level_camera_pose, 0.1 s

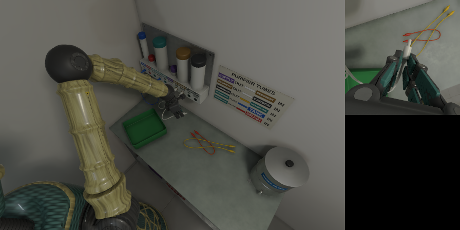R -20 888 616, 25 97 6, 24 0 -97, 13. Base. Camera 1174, -6 82 57, 100 7 0
R495722404525597506524500403013 B500500500

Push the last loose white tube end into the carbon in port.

R495718406527596511539500408000
